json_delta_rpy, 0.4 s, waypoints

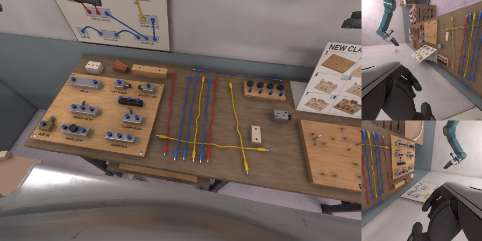R 528 -317 469, 75 15 -64, -20 98 0, 16, tips 18 25 106, 17 68 108, 6 43 74. L 529 319 466, 73 -13 -67, 17 99 -1, 16, tips 17 -24 106, 17 -68 107, 6 -43 74. Base. Head 9 60. Camera 90 11 697, 49 8 -87, 16 -99 0

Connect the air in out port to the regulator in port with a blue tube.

{"right": {"position": {"x": 0.1, "y": -0.1, "z": -0.1}, "grip": 0.17, "thumb": {"thumb_x": 0.0, "thumb_y": -0.1, "thumb_z": 0.0}, "index": {"index_x": -0.1, "index_y": 0.1, "index_z": 0.1}, "middle": {"middle_x": 0.0, "middle_y": 0.0, "middle_z": 0.7}}, "left": {"position": {"x": 1.2, "y": 0.8, "z": 4.5}, "rotation": {"roll": -0.1, "pitch": -2.5, "yaw": -1.5}, "grip": 0.16, "thumb": {"thumb_x": 0.0, "thumb_y": -1.4, "thumb_z": 0.1}, "index": {"index_x": -0.5, "index_y": -0.5, "index_z": -0.1}, "middle": {"middle_x": 0.0, "middle_y": 0.0, "middle_z": -0.1}}}
